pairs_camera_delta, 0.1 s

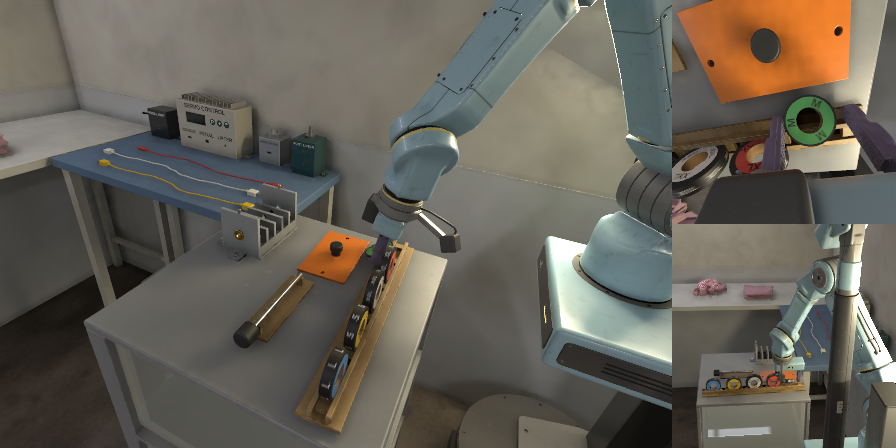R 67 51 591, -25 81 53, 37 -43 82, 59. Base. Camera 356, 8 -87 -49

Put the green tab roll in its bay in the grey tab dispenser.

position x=+0 y=+0 z=+0 rotation rx=+0.0 ry=+0.2 rz=+0.1 grip=-15 | base forward=+0 left=+0 turn_left=+0.0
